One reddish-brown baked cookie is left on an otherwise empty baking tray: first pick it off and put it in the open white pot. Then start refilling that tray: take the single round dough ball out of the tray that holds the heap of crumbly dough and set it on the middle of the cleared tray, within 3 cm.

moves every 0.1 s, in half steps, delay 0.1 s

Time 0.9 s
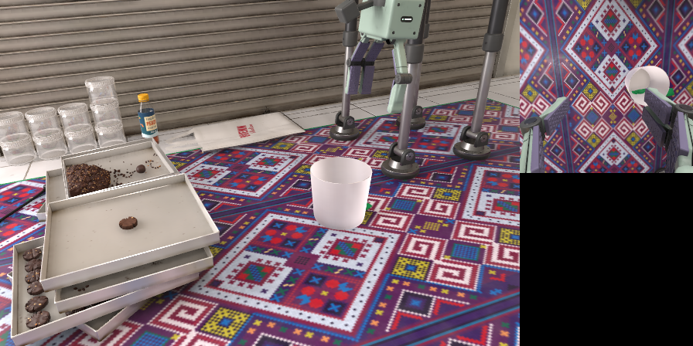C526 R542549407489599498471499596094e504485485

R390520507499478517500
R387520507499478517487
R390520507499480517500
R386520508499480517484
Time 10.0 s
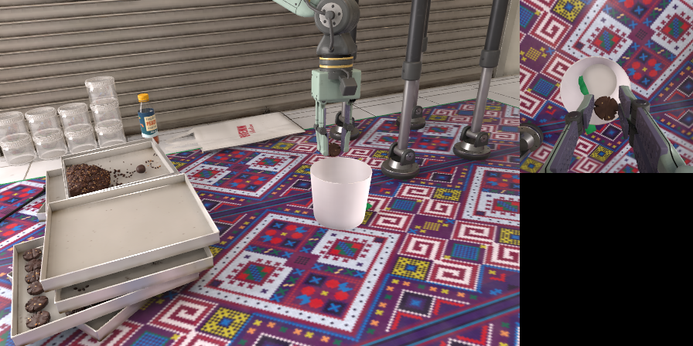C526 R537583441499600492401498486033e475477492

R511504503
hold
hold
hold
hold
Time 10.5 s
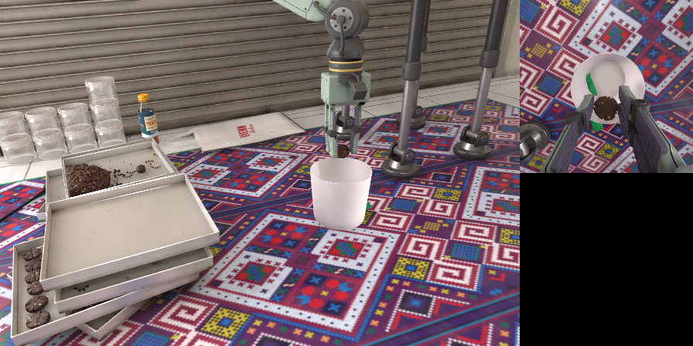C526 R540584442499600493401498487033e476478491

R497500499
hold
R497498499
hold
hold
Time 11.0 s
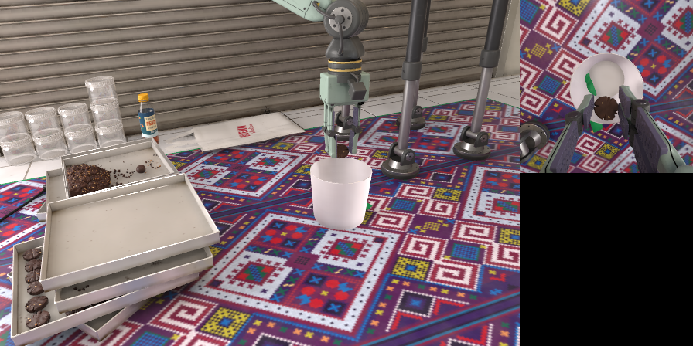C526 R539584442499600493401498487033e475477491

hold
R499520498
R499544494e517528497
R499570494e526540496
R499586494e534546494
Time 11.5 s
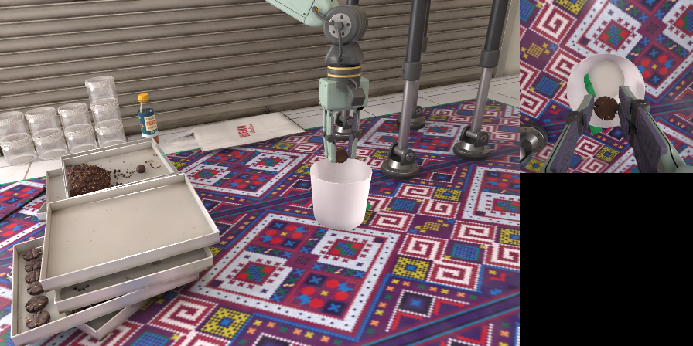C526 R539590441499600493401498487033e478482491

R499590494e537546492
R500584496e537544492
R501570497e532538495
R499554498e526530496
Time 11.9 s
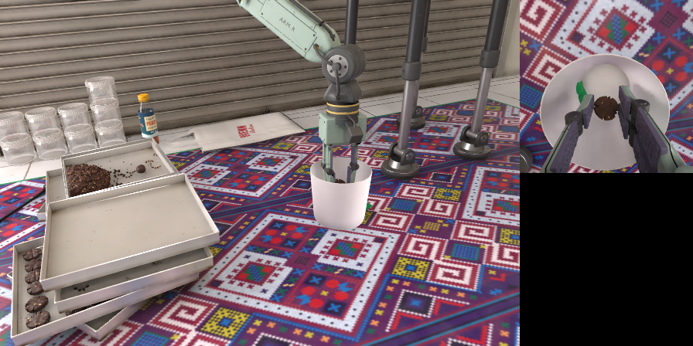C526 R539606440499600493401498487033e484489489

R499538498e520520498
R499528498e515514498
R502520499e513512499
R500516500
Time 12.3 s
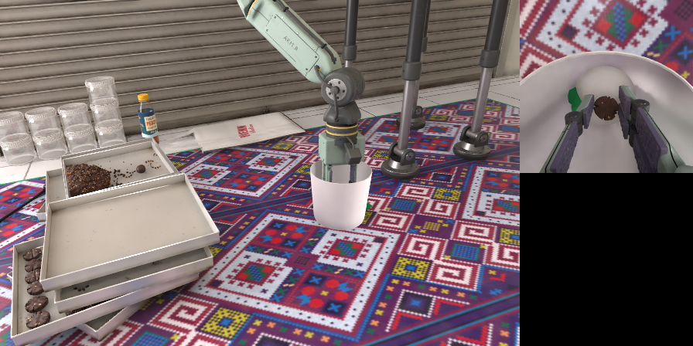C526 R539616440499600493401498487033e489494489

R499512498
R499510498501500502508
hold
hold
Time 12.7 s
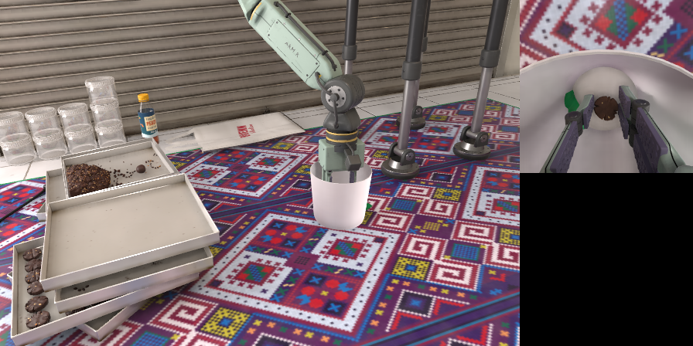C526 R539618439499600493401498487034e490495488

hold
hold
hold
R500482500
R500460500
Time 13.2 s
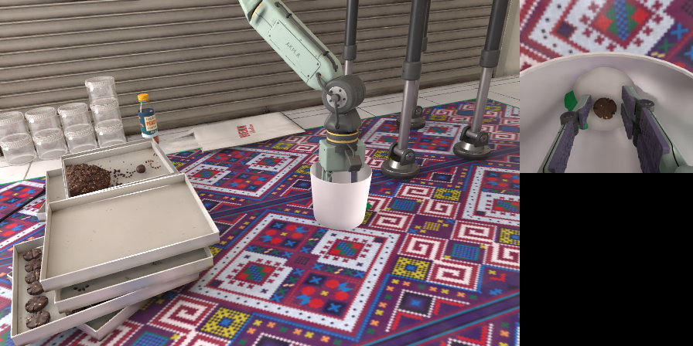C526 R539618439499600493401498487041e491495488

R500428500
R500406500
R500394500
R494390501
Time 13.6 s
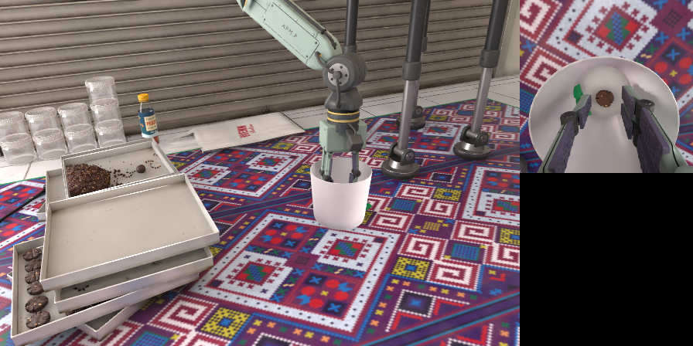C526 R539602439499600493401498487041e482485489

R474398511500502500500e450440525
R449416519500506500500e449440547
R421446528492514502500
R405476536484520505500
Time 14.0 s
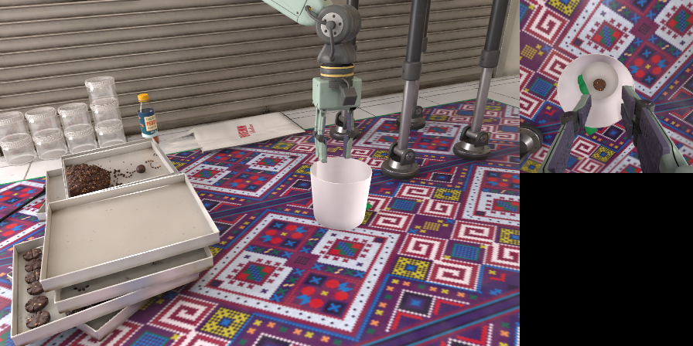C526 R532582442498600492401497490041e471473498

R398496540478526506500
R402504535477528509500
R406508533478528511500e499504612
R407508535477528512500
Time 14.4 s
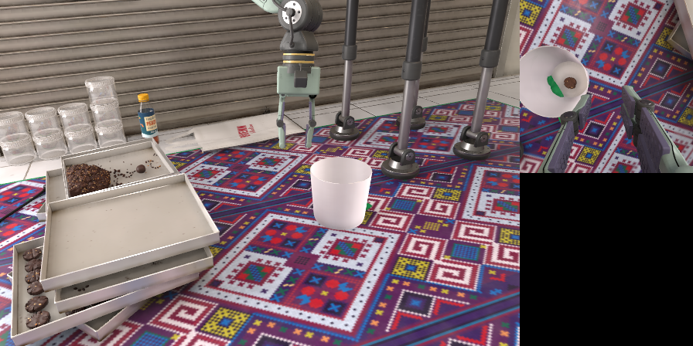C526 R513581449492597479400493507041e467470516

R407508535478530513500
R407506535479530515495
R407508535479528515500
R407508535480528517500e542522589
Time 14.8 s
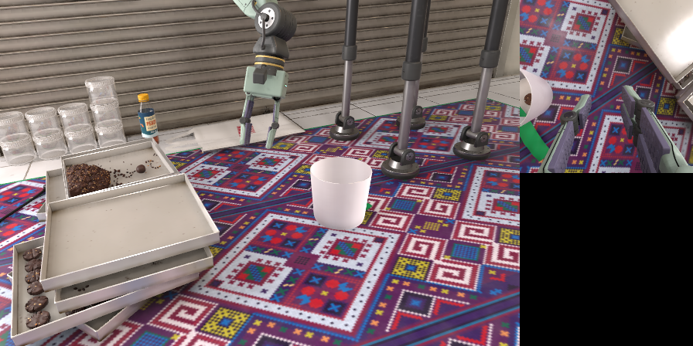C526 R493583456477592467405487529041e470472538

R403508537481528518500
R401508538482530517500
R400508539488530514500
R395508542493532509500
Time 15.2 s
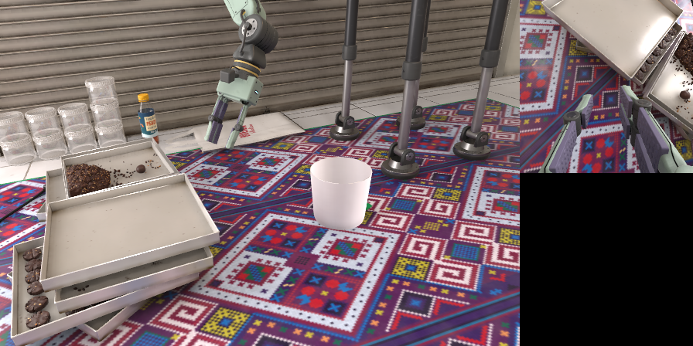C526 R471585464458582462417482553036e480477556

R393508543498534504500e513506518
R393508543499534503500
R395512542498534501500
R395516542500532500500
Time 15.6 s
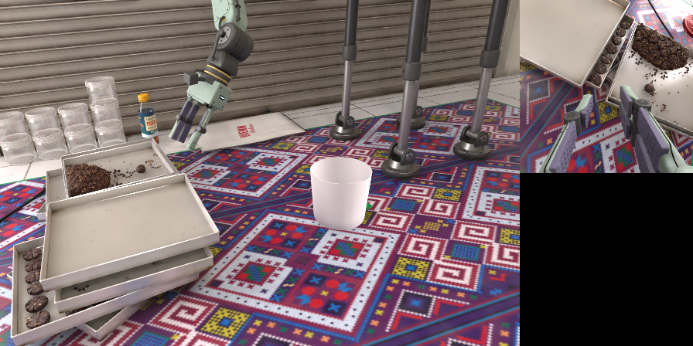C526 R448587473447580472433480571036e482478558

R398526540500530500500
R403532537501526502500
R429532529501516502500
R453526519500508500500
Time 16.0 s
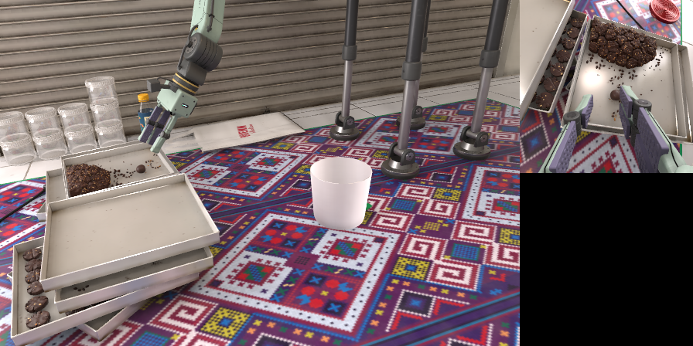C526 R429592480443580482447481583036e481480554

R477516509
R494506501
hold
hold
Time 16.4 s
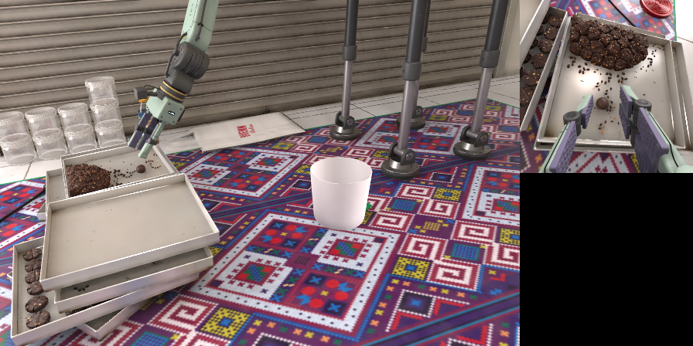C526 R423595483442580484450481584036e480481551

hold
hold
R503500501
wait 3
R495520496e518528494
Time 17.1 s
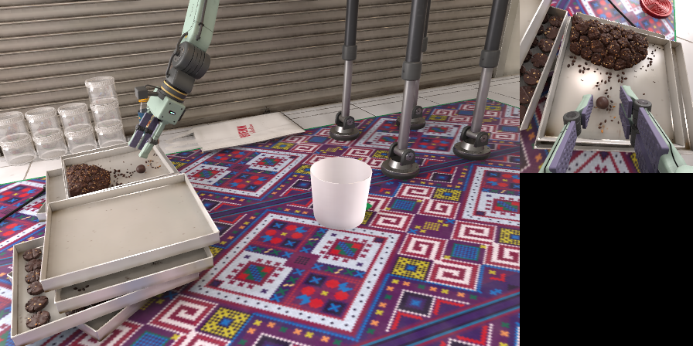C526 R423595483442580484450481584036e481481552

R490538494e527546486
R490546494e524544478
R491538496
R493528497
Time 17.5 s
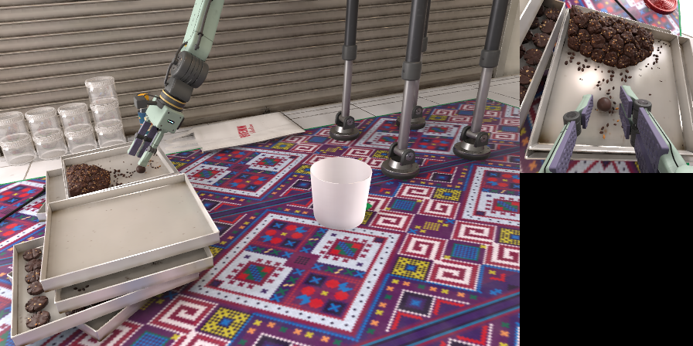C526 R421601482442580484450481584036e484488549

R495520499
R499510498
R500504500
hold
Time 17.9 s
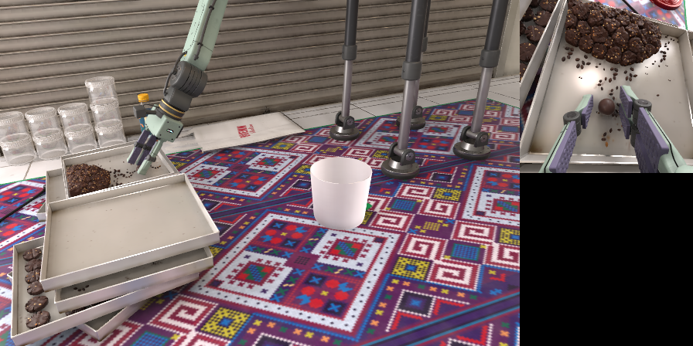C526 R420606481442580484450481584036e485491546

hold
hold
hold
hold
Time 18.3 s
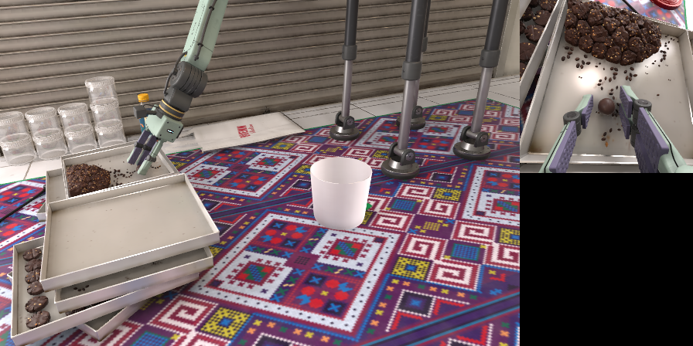C526 R420606481442580484450481584036e485491546

R500500500500500500484
R500502500
hold
hold
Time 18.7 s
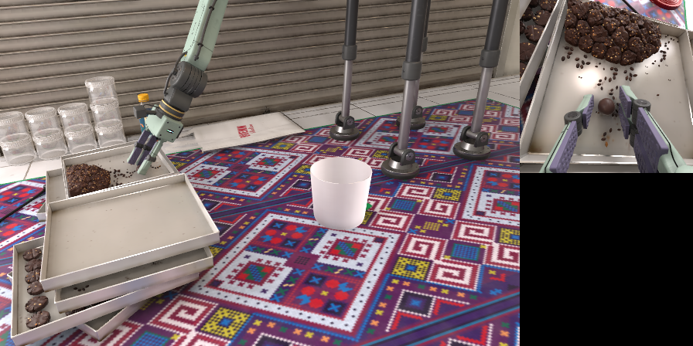C526 R420606481442580484450481584032e485491546

hold
hold
hold
R500498500
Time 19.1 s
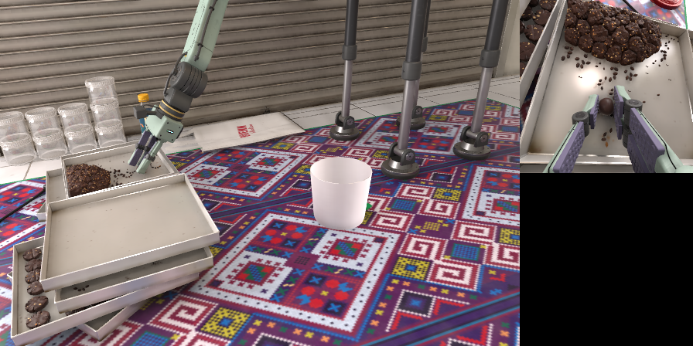C526 R420606481442580484450481584020e486491545

R500488500
R500474500
R501454495
R502442487
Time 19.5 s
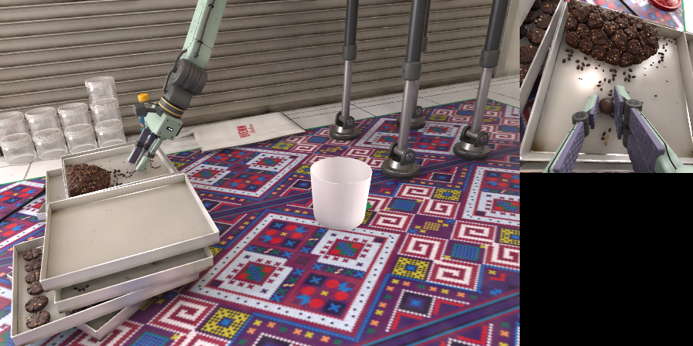C526 R420603481442580484450481584020e484488548

R501446483
R500460481
R502480487
hold
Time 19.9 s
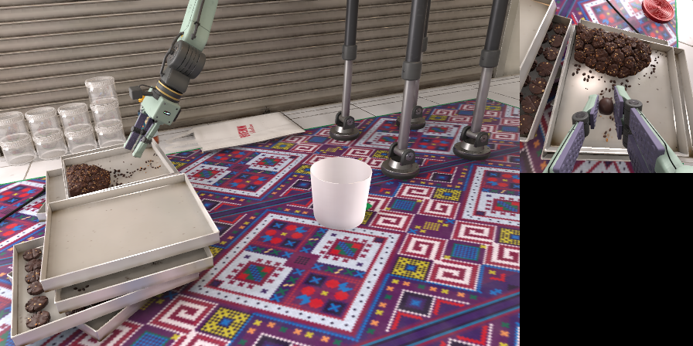C526 R421593478442580484450481584020e481483550

hold
hold
R504490479500496500500
R508482455500492500500
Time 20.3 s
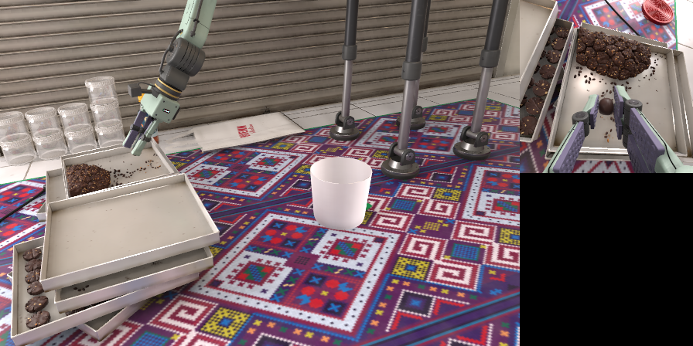C526 R421592476442580483449481584020e480482550

R513478427500486500500
R516484409501482502500
R520490393501476502500
R520498393500476500500e485506437
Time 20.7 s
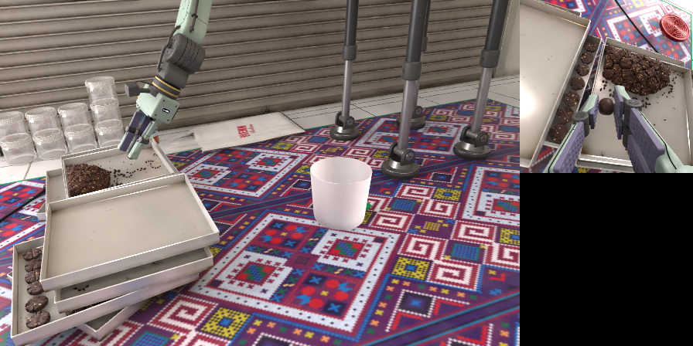C526 R424588461444580478441480578020e477481543

R519498391498474501500
R521500390498474501500
R521498390498474501500
R523500391500474500500
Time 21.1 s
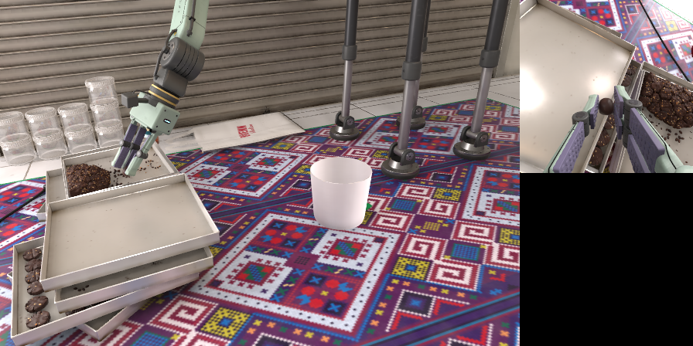C526 R428588438449579468428480566020e474482529

R520508397500478500500
R517520404498482501500
R512534430498488501500
R510542454
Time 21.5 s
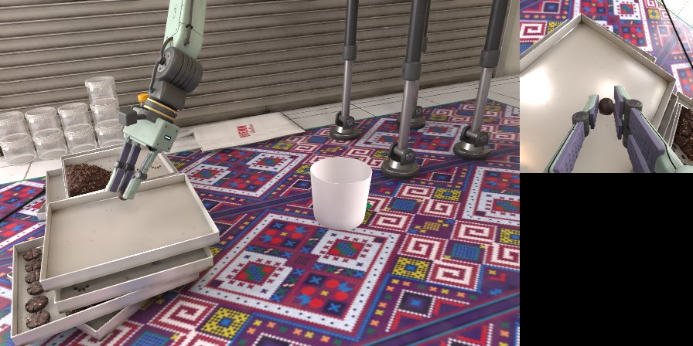C526 R432592416454579460418480554020e475484507

R506540478
R504534491
R500526500
R502520499
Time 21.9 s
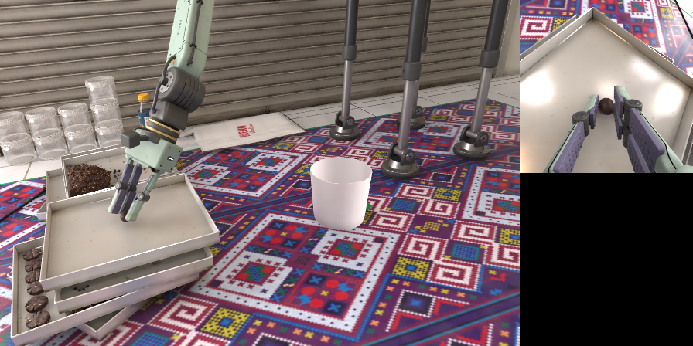C526 R433599413454579459418480553020e479488501

R500514500
R500510500
R500506500
hold
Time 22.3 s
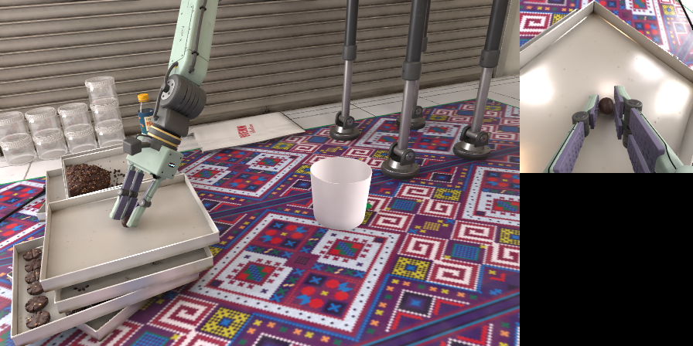C526 R433601413454579459418480554020e481490499

hold
R500504500500500500517
hold
hold
hold
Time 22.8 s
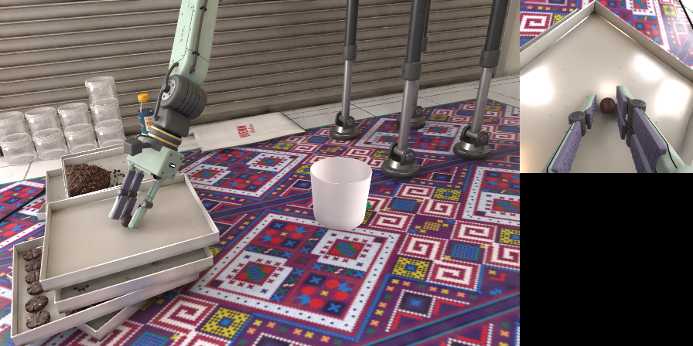C526 R433601413454579459418480554030e481490499

hold
hold
R502496503502500499500
R506484506
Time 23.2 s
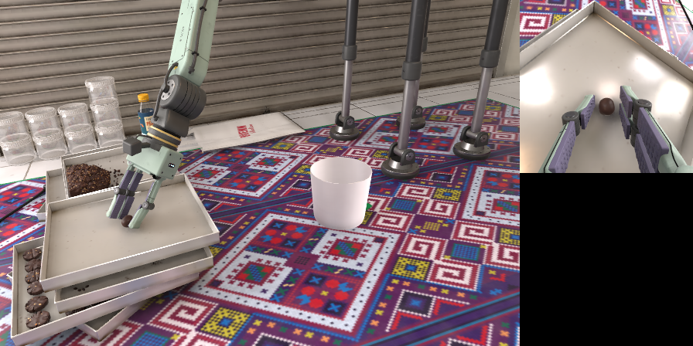C526 R433601413454579459418480554037e481490499

R511460510500500500506
R520438518
R529422529500500500520
R540416536
